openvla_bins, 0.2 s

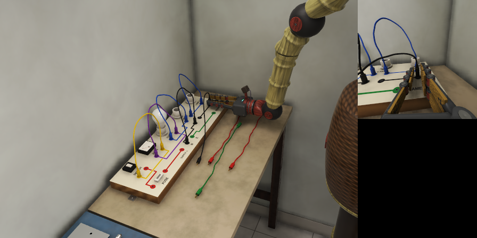R 151 -80 1580, -82 -16 54, 54 -50 67, 19. Base. Camera 878, -9 -83 -55

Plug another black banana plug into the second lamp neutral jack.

126 122 126 125 132 122 36 128 128 128
